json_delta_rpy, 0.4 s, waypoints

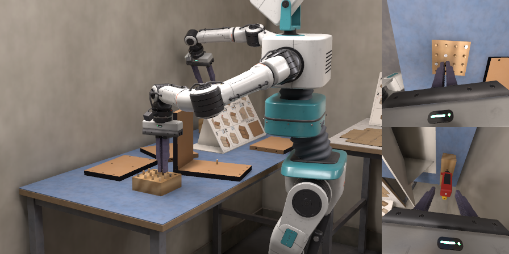R 562 -567 246, -13 -49 -86, 97 -24 0, 66. L 432 295 70, 0 0 -100, 100 -2 0, 6. Base. Camera -289 1996 605, 34 -92 -21, -94 -34 0

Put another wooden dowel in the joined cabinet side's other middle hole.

{"right": {"position": {"x": -0.2, "y": -0.2, "z": 0.3}, "rotation": {"roll": 0.0, "pitch": -0.1, "yaw": 0.0}}, "left": {"position": {"x": -27.8, "y": -15.8, "z": 23.7}, "grip": 0.00}, "base": {"forward": -0.1, "left": 0.0, "turn_left": 0.0}}
